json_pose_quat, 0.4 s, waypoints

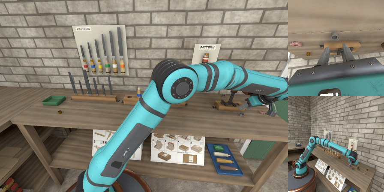R 120 -901 64, 56 -9 -82, 15 99 0, 42. Camera -296 -140 507, 83 -26 -49, -31 -95 -1
{"arm": {"position": [0.120, -0.901, 0.064], "rotation": [0.295, 0.075, 0.952, -0.022], "gripper": 0.042}}

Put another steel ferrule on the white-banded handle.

{"arm": {"position": [0.120, -0.899, 0.018], "rotation": [0.295, 0.074, 0.952, -0.022]}}
